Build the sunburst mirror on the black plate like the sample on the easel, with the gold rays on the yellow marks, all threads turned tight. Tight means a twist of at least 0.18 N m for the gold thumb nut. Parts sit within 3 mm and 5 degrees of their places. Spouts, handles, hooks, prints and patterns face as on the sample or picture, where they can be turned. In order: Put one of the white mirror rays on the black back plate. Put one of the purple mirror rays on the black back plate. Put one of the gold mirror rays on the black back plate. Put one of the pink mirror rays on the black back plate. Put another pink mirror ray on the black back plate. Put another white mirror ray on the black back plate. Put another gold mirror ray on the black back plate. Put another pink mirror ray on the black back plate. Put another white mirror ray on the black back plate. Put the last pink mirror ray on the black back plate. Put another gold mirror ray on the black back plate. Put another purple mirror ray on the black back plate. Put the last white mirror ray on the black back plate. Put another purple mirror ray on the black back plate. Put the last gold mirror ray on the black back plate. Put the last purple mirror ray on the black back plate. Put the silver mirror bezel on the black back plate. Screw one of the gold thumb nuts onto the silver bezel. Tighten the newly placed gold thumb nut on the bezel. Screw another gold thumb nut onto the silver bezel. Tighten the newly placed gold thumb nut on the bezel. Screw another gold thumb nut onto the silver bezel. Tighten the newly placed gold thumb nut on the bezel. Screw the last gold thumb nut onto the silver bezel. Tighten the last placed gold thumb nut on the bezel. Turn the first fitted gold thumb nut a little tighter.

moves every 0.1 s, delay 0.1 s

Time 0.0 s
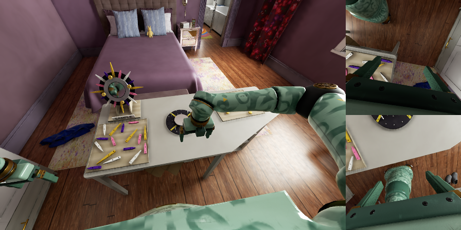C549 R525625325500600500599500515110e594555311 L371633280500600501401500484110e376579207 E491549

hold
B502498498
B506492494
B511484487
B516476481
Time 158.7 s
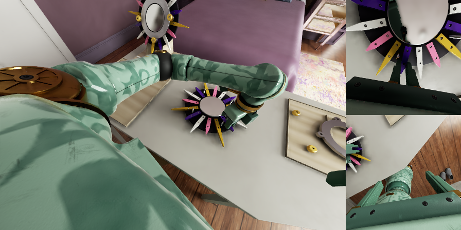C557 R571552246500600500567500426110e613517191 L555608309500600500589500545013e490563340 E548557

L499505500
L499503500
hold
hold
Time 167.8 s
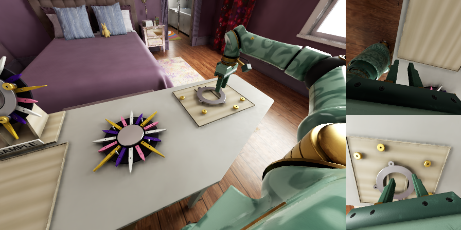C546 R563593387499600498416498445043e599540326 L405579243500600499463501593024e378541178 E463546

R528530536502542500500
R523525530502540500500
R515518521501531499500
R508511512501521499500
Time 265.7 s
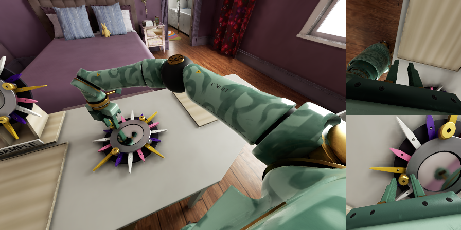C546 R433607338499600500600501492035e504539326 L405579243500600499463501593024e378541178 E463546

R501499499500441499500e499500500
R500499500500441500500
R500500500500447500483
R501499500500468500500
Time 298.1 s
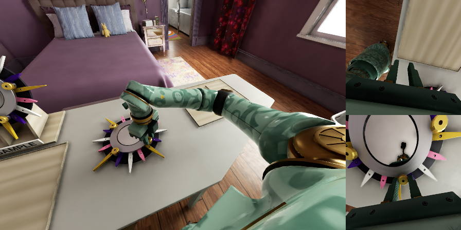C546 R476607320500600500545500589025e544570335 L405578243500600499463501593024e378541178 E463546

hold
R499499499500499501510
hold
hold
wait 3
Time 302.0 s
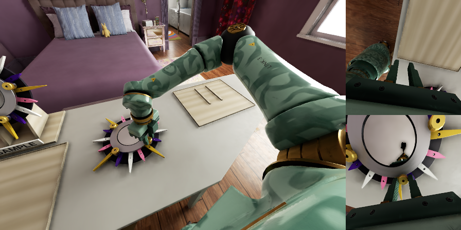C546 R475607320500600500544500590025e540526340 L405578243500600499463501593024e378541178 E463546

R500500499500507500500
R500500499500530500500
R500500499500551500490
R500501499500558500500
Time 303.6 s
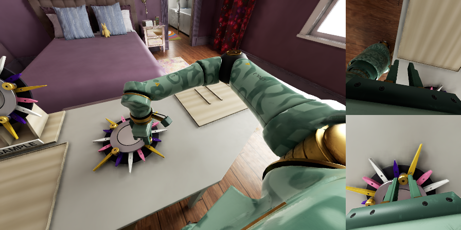C546 R475607320500600500472500404025e544543342 L405578243500600499463501593024e378541178 E463546

hold
R501504499500503500500
hold
hold
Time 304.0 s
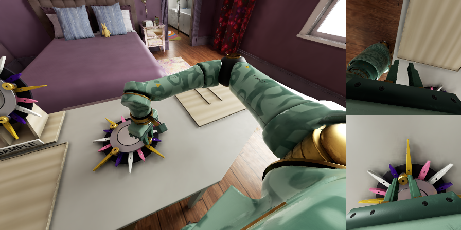C546 R475607321500600500457500410025e544544342 L405579243500600499463501593024e378541178 E463546

R501504499500515500500
R501504499500529500500
R501504499500535500500
R501504499500534500500
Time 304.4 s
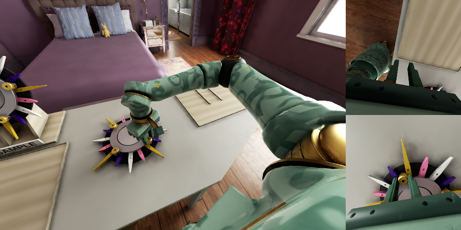C546 R475607321500600500434500424025e544546341 L405578243500600499463501593024e378541178 E463546

R501504498499522500500
hold
hold
R501504499499527500500
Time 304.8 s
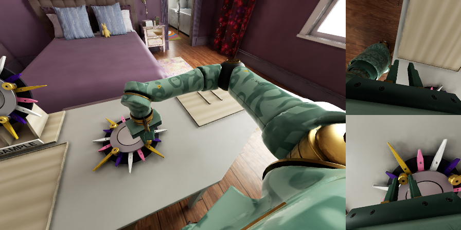C546 R475607320500600500418500442025e544548341 L405578243500600499463501593024e378541178 E463546

R501504499499548500500
R500504499500536500500
R500504499500515500500
hold
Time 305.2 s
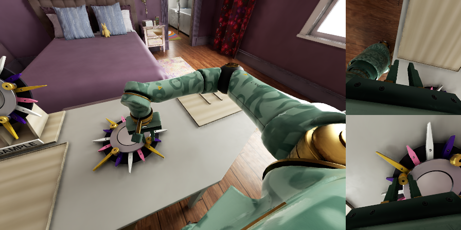C546 R475607320500600501402500482025e544551341 L405578243500600499463501593024e378541178 E463546

hold
R501504500499503500511
hold
hold
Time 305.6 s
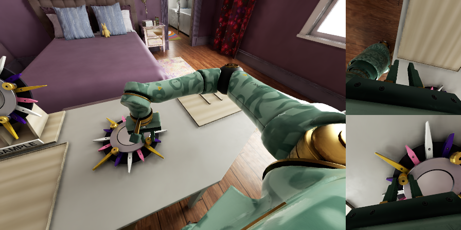C546 R476608320500600500401500484036e545552341 L405578243500600499463501593024e378541178 E463546

hold
R500498499
R500494500
R500489500500499500500
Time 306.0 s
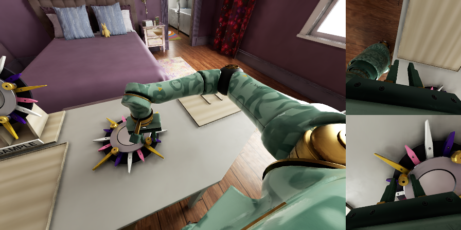C546 R475608320500600500401500486036e545551341 L405578243500600499463501593024e378541178 E463546

R501483500500496500500
R500480501501491500500
R498485504501479500500
R497493507500467500500
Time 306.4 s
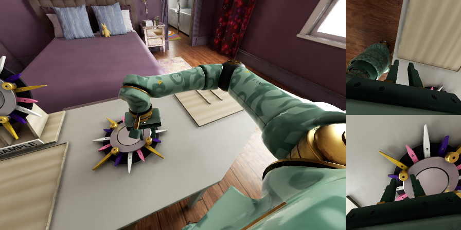C546 R475601321500600500403500475036e544546341 L405578243500600499463501593024e378541178 E463546

R497497510500461500500
R497499512500459500500
R496499513500458500500
R495500512500458500500
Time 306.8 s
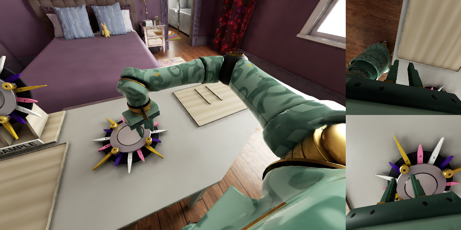C546 R474600325500600500434500425036e544541342 L405578243500600499463501593024e378541178 E463546

R495500512500458500500
R496499513500458500500
R496499513500457500500
R495500512500457500500
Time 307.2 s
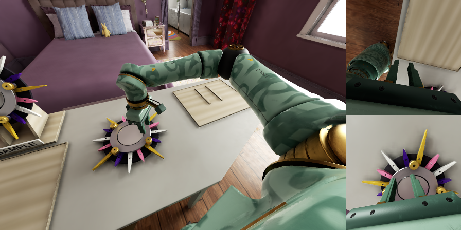C546 R471600331500600500492500400036e542537341 L405578243500600499463501593024e378541178 E463546

R495500512500458500500
R496499512500458500500
R496499513500458500500
R496500512500458500500
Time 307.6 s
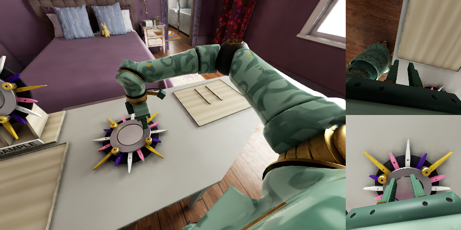C546 R469600337500600500553500416036e540533341 L405578243500600499463501593024e378541178 E463546

R495499512500458501500
R495499513500458501500
R496500512500458500500
R496500512501457500500
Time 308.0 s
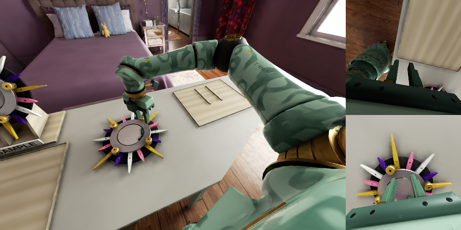C546 R467600342500600500593500464036e538531340 L405578243500600499463501593024e378541178 E463546

R496501512500457500500
R496502512500458500500
R496503511500459500500
R497503509500461500500
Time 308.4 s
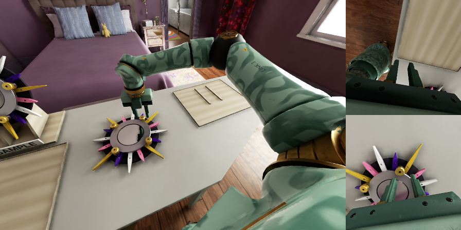C546 R465601348500600500596500527036e535530340 L405578243500600499463501593024e378541178 E463546

R498502506500469500500
R499502503500479500500
R500501501501489500500
hold
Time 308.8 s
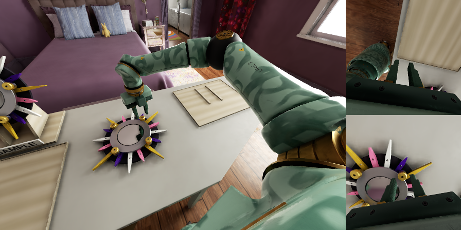C546 R464602350500600500577500563036e534530339 L405578243500600499463501593024e378541178 E463546

hold
hold
R499502499
R498505499499501500500
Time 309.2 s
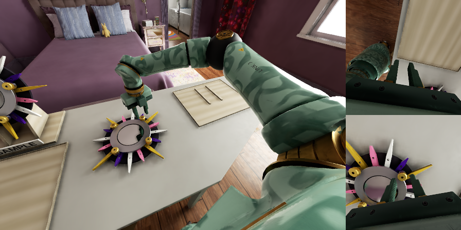C546 R464602350500600500577500564036e533530339 L405578243500600499463501593024e378541178 E463546

R498508499
R499509499
R500507499
R501504500
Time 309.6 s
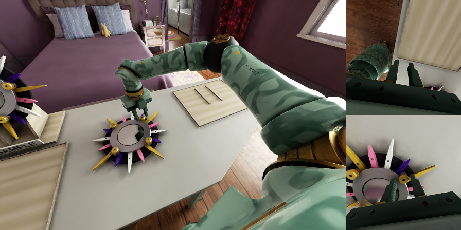C546 R463606350500600499577500564036e532532339 L405578243500600499463501593024e378541178 E463546

R501502500
hold
R500500499500500501482
hold
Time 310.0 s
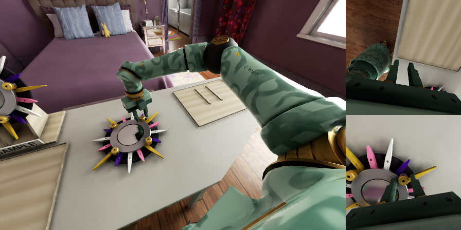C546 R463607350500600500577500564030e533533339 L405578243500600499463501593024e378541178 E463546

hold
R500499499500500500500
hold
R500499499500500500492
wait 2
R500500499500524500500
R500500499500547500500
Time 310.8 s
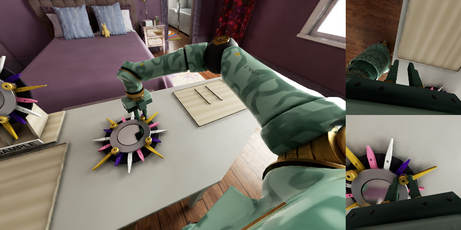C546 R463607350500600500580500560024e533533339 L405578243500600499463501593024e378541178 E463546

R500500499500555500500
R500500499500557500500
R500501499500557500500
R500501499500556500500
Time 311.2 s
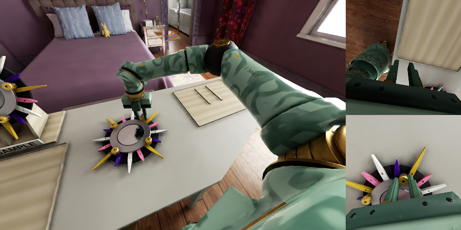C546 R463607350500600500598500481024e533535340 L405578243500600499463501593024e378541178 E463546

R500501499500557500500
R500502499500557500500
R500502499500556500500
R500502499500556500500
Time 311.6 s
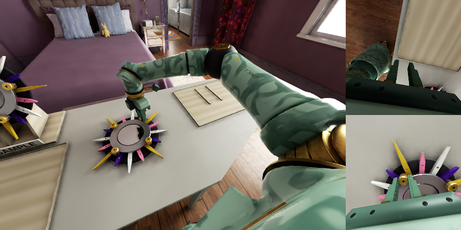C546 R463607350500600500551500414024e534538340 L405578243500600499463501593024e378541178 E463546

R499502499500557500500
R499503500500557500500
R499503500500557500500e501513500
R499503500500557500500
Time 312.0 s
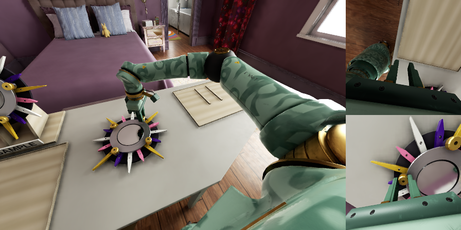C546 R463607350500600500469500405024e534541340 L405578243500600499463501593024e378541178 E463546

R499503500500557500500
R499504500500553500500
R499504500500533500500
R499504500500512500500
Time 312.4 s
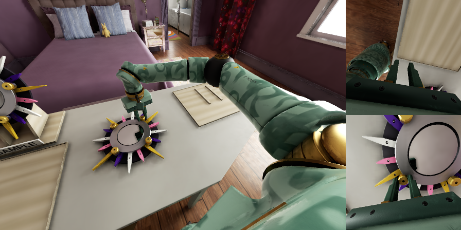C546 R463607350500600500411500454024e535544340 L405578243500600499463501593024e378541178 E463546

hold
hold
R499504500500518500500
R499504500500535500500
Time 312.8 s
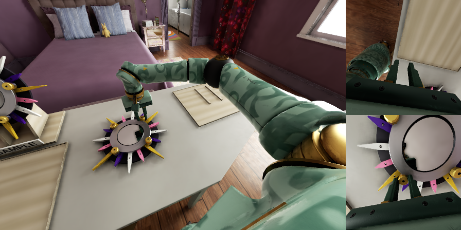C546 R463607350500600500408500461024e535545340 L405578243500600499463501593024e378541178 E463546

R499504500500541500500
R499504500500539500500
R500504500500526501500
R499504501500513501500
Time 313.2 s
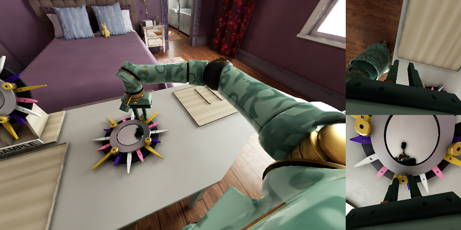C546 R464607350501600500401501511025e535547340 L405578243500600499463501593024e378541178 E463546

hold
hold
R499504500500502501511
hold
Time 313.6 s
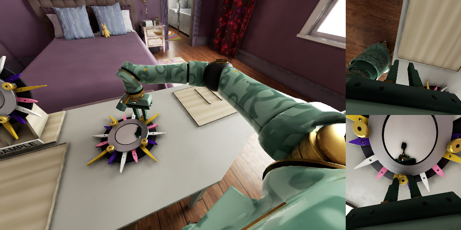C546 R464607350500600499401500517031e535547340 L405578243500600499463501593024e378541178 E463546

hold
hold
R501497500
R501493500
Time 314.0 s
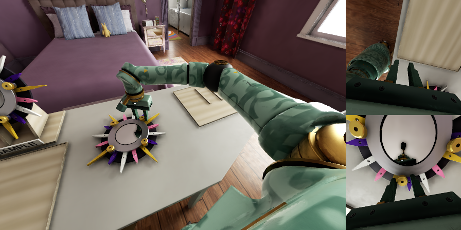C546 R463608350500600500402500518036e535548340 L405578243500600499463501593024e378541178 E463546

R500486500
R502473500
R505462501
R514456502
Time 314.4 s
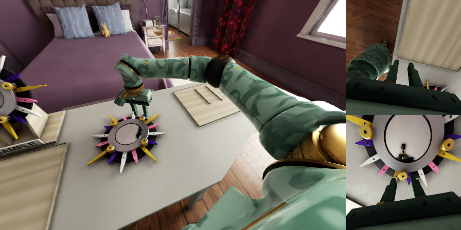C546 R464597350499600500402500518036e537542340 L405578243500600499463501593024e378541178 E463546

R525456504
R539461507
R549469508
R555482509500499499500
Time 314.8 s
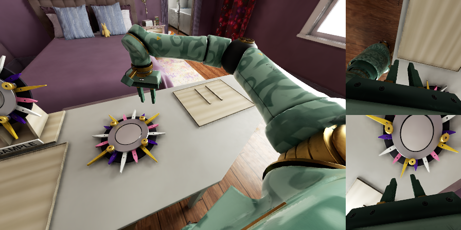C546 R480580353499600500402499518036e552532342 L405578243500600499463501593024e378541178 E463546

R555493509
R549498508
R540500506
R528500504
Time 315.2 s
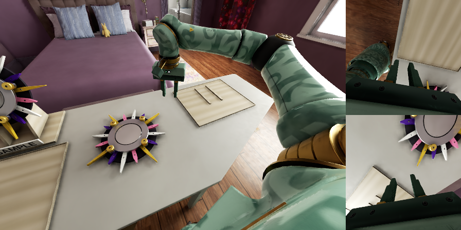C546 R501578356499600500401499517036e571532339 L405578243500600499463501593024e378541178 E463546

R517500502
R508500501
hold
hold
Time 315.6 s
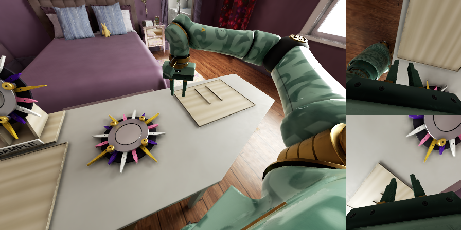C546 R505578357500600500401500517036e575532338 L405578243500600499463501593024e378541178 E463546

hold
hold
hold
hold
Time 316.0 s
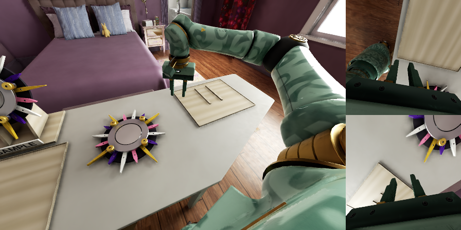C546 R505578357500600500401500517036e575532338 L405578243500600499463501593024e378541178 E463546

hold
hold
hold
hold
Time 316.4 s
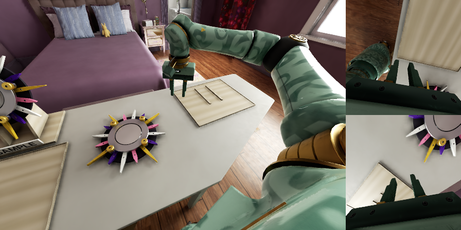C546 R505578357500600500401500517036e575532338 L405578243500600499463501593024e378541178 E463546

done
